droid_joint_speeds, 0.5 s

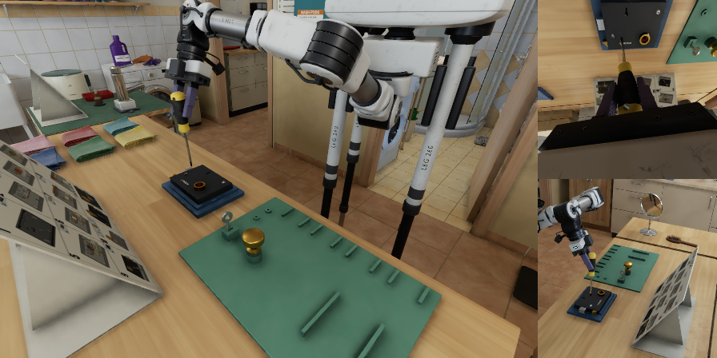R joints 0 118 80 96 87 101 83, 622 -389 226, 44 2 -90, -1 100 1, 33. Torso joints 598. Base. Camera 1050 165 435, -70 -48 -52, -56 83 -1

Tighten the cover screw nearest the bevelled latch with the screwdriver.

[0.19, -0.02, 0.15, -0.17, 0.02, 0.05, -0.23, 1.00, 0.000, 0.000, 0.000, 0.000]
